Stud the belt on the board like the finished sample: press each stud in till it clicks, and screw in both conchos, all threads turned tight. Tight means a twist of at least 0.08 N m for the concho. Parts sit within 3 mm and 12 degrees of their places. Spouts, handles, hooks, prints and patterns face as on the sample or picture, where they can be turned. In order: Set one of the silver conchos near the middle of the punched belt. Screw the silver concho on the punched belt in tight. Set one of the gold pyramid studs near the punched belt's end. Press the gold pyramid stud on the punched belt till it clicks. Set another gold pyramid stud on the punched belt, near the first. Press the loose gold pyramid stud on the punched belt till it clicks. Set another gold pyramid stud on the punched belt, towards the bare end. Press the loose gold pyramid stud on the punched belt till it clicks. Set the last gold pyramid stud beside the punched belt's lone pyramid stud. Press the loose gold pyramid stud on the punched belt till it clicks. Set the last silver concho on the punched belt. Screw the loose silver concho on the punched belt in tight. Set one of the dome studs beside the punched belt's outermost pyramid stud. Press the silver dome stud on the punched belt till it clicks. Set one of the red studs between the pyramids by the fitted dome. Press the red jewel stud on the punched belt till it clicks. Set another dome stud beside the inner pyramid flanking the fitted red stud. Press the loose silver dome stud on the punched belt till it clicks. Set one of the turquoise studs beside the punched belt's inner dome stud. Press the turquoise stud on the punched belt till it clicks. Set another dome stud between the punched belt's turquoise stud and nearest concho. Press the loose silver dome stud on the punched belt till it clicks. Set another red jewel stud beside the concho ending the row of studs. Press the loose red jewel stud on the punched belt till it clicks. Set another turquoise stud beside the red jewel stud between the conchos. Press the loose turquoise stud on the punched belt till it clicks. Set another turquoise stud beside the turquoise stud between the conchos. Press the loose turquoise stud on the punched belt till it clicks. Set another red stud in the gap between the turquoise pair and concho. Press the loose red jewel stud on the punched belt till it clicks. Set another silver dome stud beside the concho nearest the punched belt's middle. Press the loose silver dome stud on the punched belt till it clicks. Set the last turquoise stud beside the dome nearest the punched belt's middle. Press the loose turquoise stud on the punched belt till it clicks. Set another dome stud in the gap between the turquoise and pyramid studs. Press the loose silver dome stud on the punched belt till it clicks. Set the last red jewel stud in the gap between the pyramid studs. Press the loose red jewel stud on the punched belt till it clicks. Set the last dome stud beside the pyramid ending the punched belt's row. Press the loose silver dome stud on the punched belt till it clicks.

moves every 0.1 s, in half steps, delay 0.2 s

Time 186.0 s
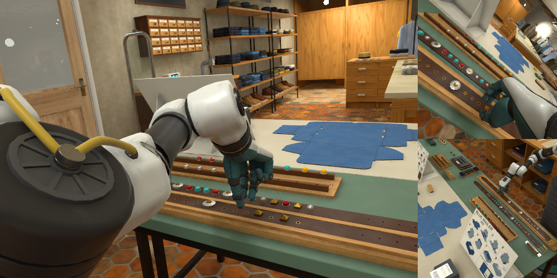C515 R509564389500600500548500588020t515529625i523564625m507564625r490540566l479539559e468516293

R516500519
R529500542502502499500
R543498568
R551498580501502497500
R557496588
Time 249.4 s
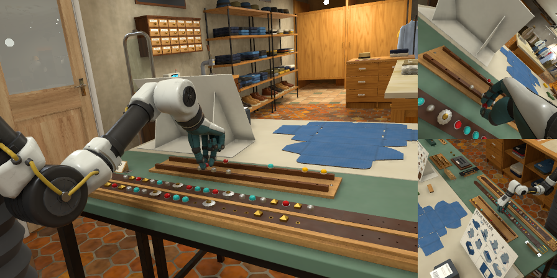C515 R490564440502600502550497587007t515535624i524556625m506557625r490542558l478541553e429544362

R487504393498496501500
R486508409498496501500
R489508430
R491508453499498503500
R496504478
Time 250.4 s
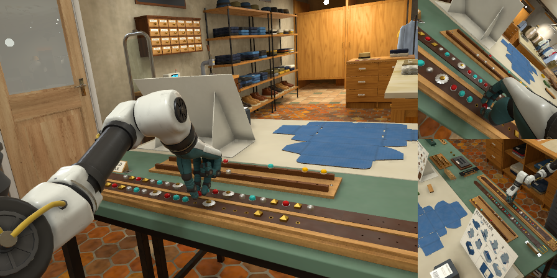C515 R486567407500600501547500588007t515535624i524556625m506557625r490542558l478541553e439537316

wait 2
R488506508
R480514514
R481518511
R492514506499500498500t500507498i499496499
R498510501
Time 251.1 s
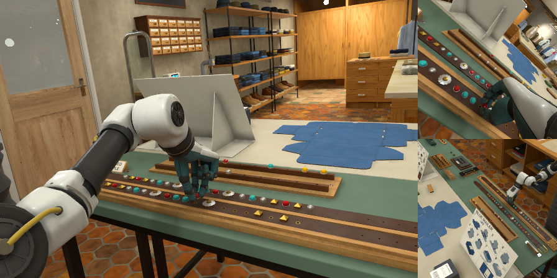C515 R484569408500600500547500588007t515535624i524556625m506557625r490542558l478541553e436539318

R501506502
R498502501
hold
hold
hold
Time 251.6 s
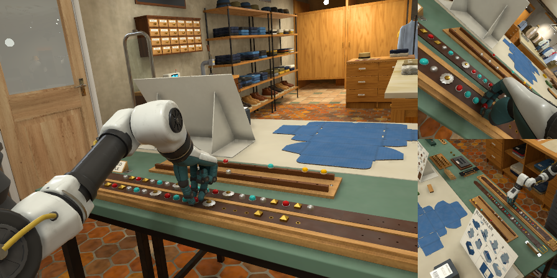C515 R483571408501600500547500588007t515534624i523556626m506557625r490542558l478541553e433541320

hold
Rt500506499i499497499m500497499
R499496503t500502500i500499500m500499500
Rt500499500i500501500m500501500
R499494503t500497500i500503500m500503500
R498486501t500495500i500505500m500505500
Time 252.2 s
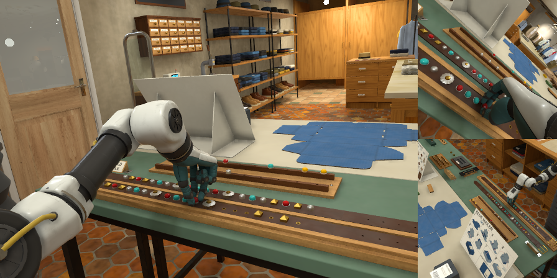C515 R483571408500600500547500588008t515534625i523556626m506558626r490542558l478541553e433541320

R498478501t501506499i500497499m500498499r500498508l501498507
R496480502t502515496i499492498m500493498r500498507l501499505
R496488502t500507500i500495500m501495500r500499507l501499505
Rt500502501i500497501m501497501l500500502
R498498501t499500502i501497501m500497501
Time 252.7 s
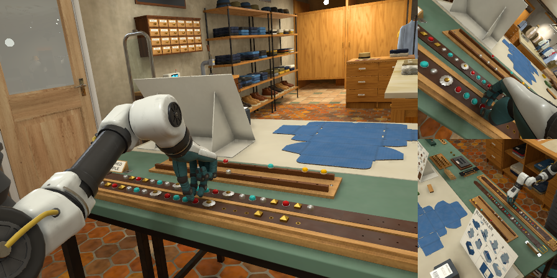C515 R483568408500600500547500588004t515538624i523555625m506557625r490540564l479539557e434541319

R498502501t500504500m500495500
R498504501t501508497i499495498m499496498r500500499
R498510501t501515494i498492496m499493496r500500497l500500498
R498516501t501515495i498492497m499493497l501500497
R497522499t501505499i499497499m500498500r500500497l501501497
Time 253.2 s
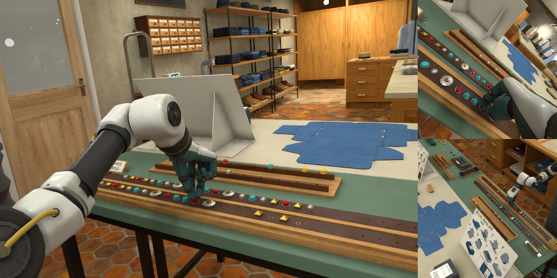C515 R483569408500600500547500588000t515542624i524551626m506552625r490540566l479539559e434541319

R497530499t501506498i499496499r500500497l501501497
R496538497r500500497
R496544497r499501498l500500499
hold
R496544495
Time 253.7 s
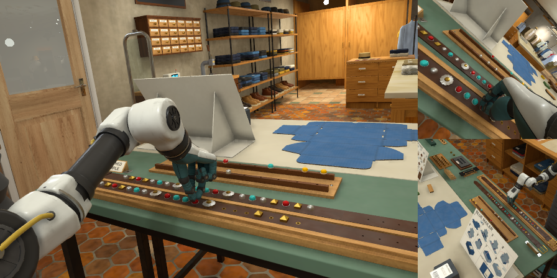C515 R483570408502600501547498588000t515542624i524550625m506550623r491540561l479540555e433541320

hold
hold
R496512495t501507498i499498499r500500501l500500501
R496486500t501502499i499502500m501503502r500500502l500500502
R498474523t500491500i500511500m501511502r500500505l500500503
R501466553503502501500t500488500i501513500m500512501
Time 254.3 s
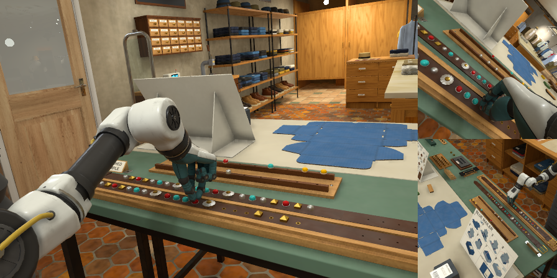C515 R483570408501600500547499588000t515543624i524550625m506551624r490541561l478540555e433541320

R504474582502504499500i500510500r500500502l500500502
R506482606502504499500r500500501
R508492618502504499500
R509496622
R510500619501502497500l501499501
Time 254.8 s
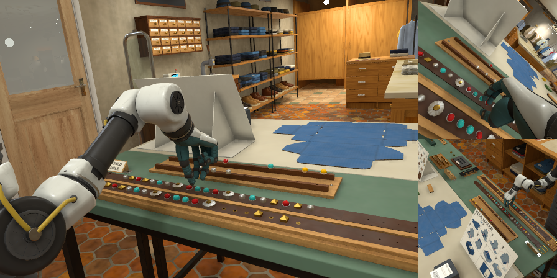C515 R484565425500600501549499587016t515531624i524563625m506563625r490541565l478540559e430546341

R510504615503502496500
R506508601503504496500
R504512582
R503508547
R501502517
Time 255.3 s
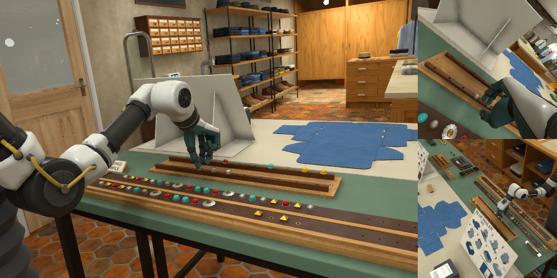C515 R487566453501600502551498586017t515531624i524563625m506563625r490541566l479539560e425542372

hold
hold
hold
hold
hold
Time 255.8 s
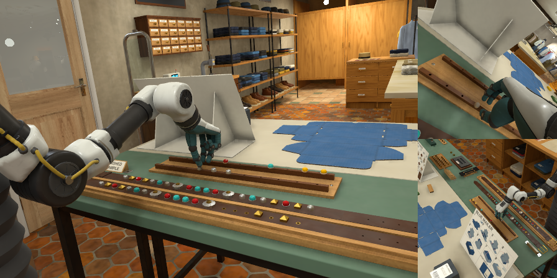C515 R488567457502600503551497586017t515531624i524563625m506563625r490541566l479539560e424540377

R496496500
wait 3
R487504506
R478510510
R478514510500502500500
R491512504
R496510500
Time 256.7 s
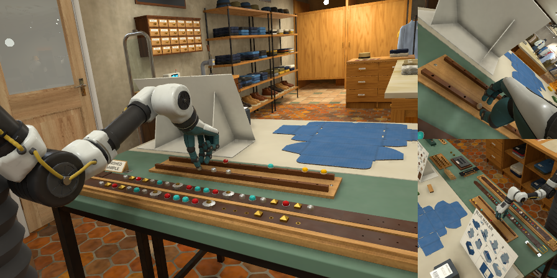C515 R486569458502600503551497586017t515531624i524563625m506563625r490541566l479539560e422540378

R499508498t500503500i500495500m500495500
hold
R497500499t500503501i500495500m500495500
R497498499t500503501i500494500m500495500
Rt500504500i500495500m500495500
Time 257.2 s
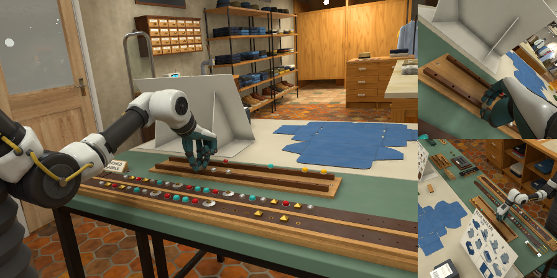C515 R485571459502600503552497585011t515533624i524559626m506559625r490541566l479539560e421540378

Ri500494500m500497500
Rt500505499i499498499m500499499
Rt501509497i499497498m500497498r500500497l500500498
R497498499l501500497
R497488499t501509497i499495498m500495498r500500497
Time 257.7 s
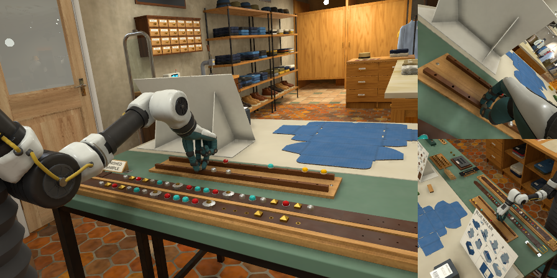C515 R485571459502600503552497585005t515535625i524554626m506556626r490541566l479539560e421540378

R497478499t500508498m500494498r500500497l501501497
R498468496
R500468491r500500497l500500498
R504472471500498500500r500501497l500500498
R511480448
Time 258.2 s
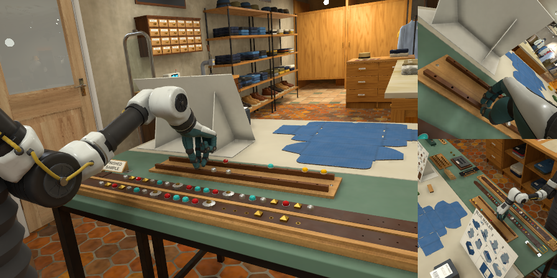C515 R485569458502600503552497585004t515536625i524554625m506555626r490540561l479540555e421540378

R519486420
R524490402498498501500i499496499r500501499l500501499
R526494392
R526496392498496501500
R526498392
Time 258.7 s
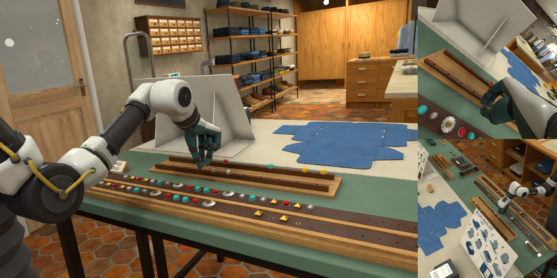C515 R489565444502600502551497586004t515536625i524554625m506555626r490541558l479540553e427543366

R528496391498498501500
R526498392
R528498396498498501500
R523504405
R520506417499496503500
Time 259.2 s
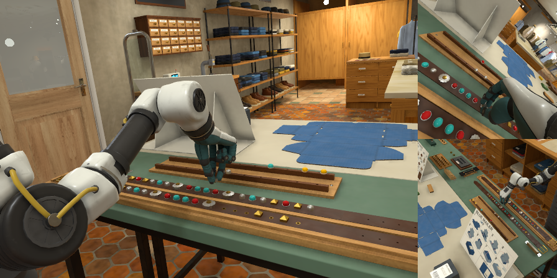C515 R496565417501600501550498587003t515536625i524553626m506555626r490542558l478541552e441540332

R515508438
R511506457498498501500
R504504480
hold
R498498501
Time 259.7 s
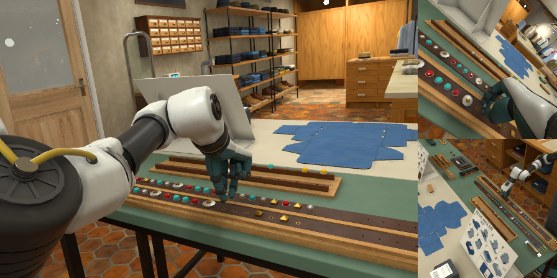C515 R501567398500600500548500588003t515536625i524553625m506556626r490542558l478541552e455519304

hold
hold
R490506507
R482514513
R484516512
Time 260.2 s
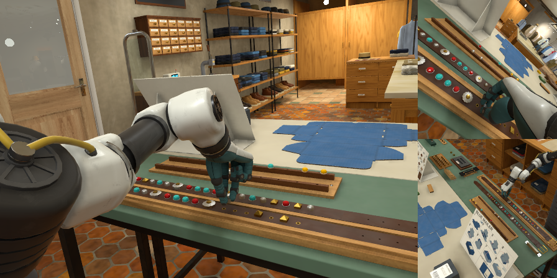C515 R501567397500600500548500588003t516536625i524553625m507556626r490542558l478541552e456517303

R492514506
R499510503i499499500m499494497
R499506503
R498502501
hold
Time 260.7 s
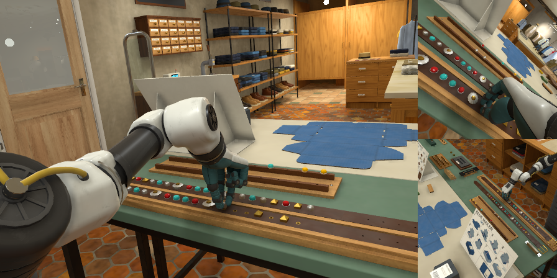C515 R499571399500600500548500588003t516536625i524553626m506556626r490542558l478541552e451524306

R498498501
Ri500497499
hold
hold
hold
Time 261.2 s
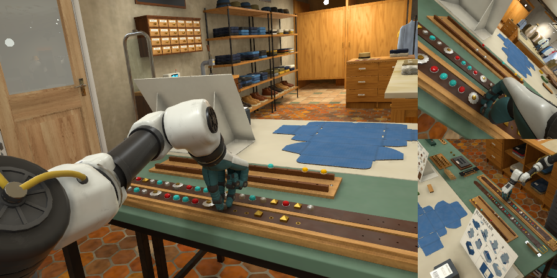C515 R499571399500600500548500588003t516537625i524554626m506555626r490542558l478541552e450525306

R499498503
hold
hold
hold
Rt499504499i499499499m500497498
R499496503t500499500i500499500m500499500
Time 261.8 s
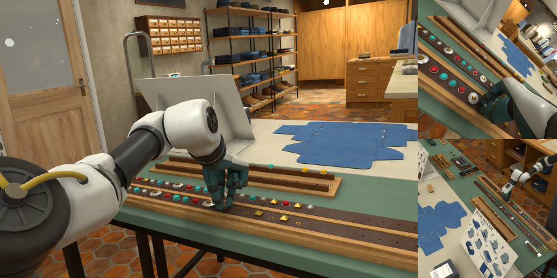C515 R499571399500600500548500588002t516537625i524553626m506555626r490542558l478541552e450525306

Rt500498500i500502500m500502500
R499494503t500496500i500504500m500504500
R498486501t499494500i501510500m500507500r500500502l500500502
R498478501t499506499i500500501m501495499r500498508l500498507
R496480502t499507500i499495500m501494500
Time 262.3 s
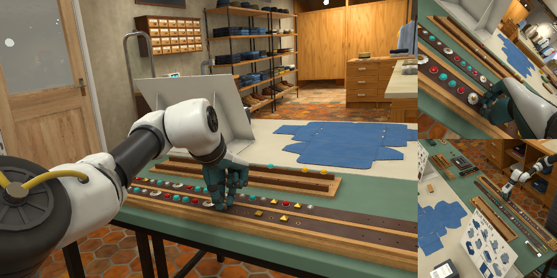C515 R499571399500600500548500588009t516533625i524556626m506559626r490542558l478541553e451525306

R496488500i499492499
R497496499t500505500i499494499m500495500
R498500501t500502499i500498499m500498499
R499504503t500509497i499494498m499495497r500500499l501500499
R499506503t501516494i498491497m499492496r500500497l501501497
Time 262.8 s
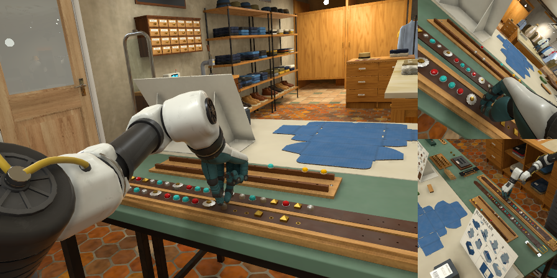C515 R499568399500600500548500588000t515540625i524552626m507552626r490540566l478539559e453522305

R498510501t502520492i497490496m499491496
R498512501t501511496i498494498m500495498r500500497l501501497
R497518499t500502499i500499499m500500501r500500497l501501498
R497524499t501509497i499495498m500498499r500500497l500500498
R496530497t502517493i498492496m499496498r500500497l500500498
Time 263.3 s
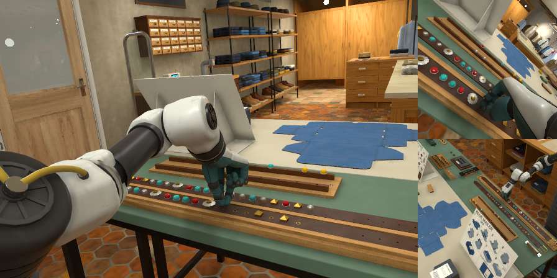C515 R499570399501600500547500588000t515543624i523550625m506548623r490540562l479540556e451524305

R497536499t502519492i497491496m500496498l500500498
R497536499r500501498l500501498
Rl500501498
Rr500501498
hold
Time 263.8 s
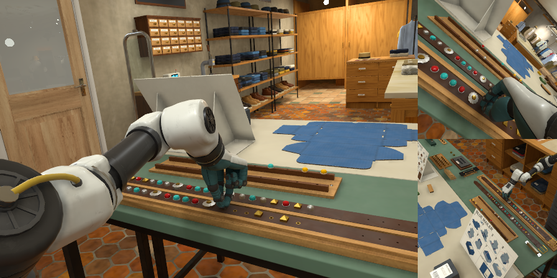C515 R499571399502600501547498588000t515543623i523549625m506547622r490540558l479541553e450525306

Rr499501499l500501499
R496518497t502516494i498493497m499497500l500501500
R496490497t501507497i499499499m500503501r500499502l501499503
R504472509t500491501i500511501m501514503r500499506l501498507
R517464527t500486501i501514500m501516502l500498504
R531470547502502499500i501512500m500512502r500500503
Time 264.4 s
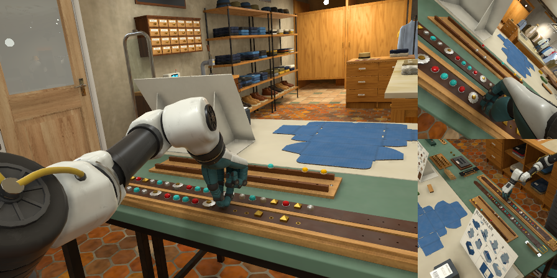C515 R499570398500600500547500588000t515543623i524551625m506550623r490541558l479541553e451524306

R544480565i500506500r500500502l500500502
R555486578502502499500r500500502
R559492583502502499500r500500502
R560496584r500500502l500500501
R559498583501502497500r500500502
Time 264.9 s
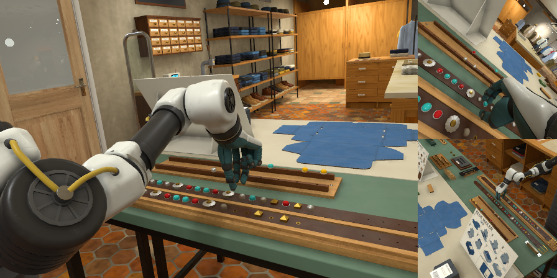C515 R509565412500600501549499587019t515530624i524564625m506564625r490540564l478540558e452531323

R559496583
R560496580501504497500l501499501
R560498580
R559502578503504496500
R555508574
